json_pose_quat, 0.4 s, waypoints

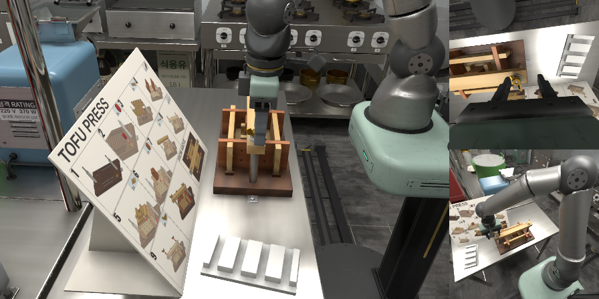R 404 240 161, 1 0 -100, 3 100 0, 56. Camera 443 861 522, 4 -83 -55, -100 -5 1
{"arm": {"position": [0.404, 0.240, 0.161], "rotation": [0.004, 0.013, 1.000, 0.001], "gripper": 0.056}}

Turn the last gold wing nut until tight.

{"arm": {"position": [0.394, 0.268, 0.160], "rotation": [0.002, -0.049, 0.999, 0.001]}}
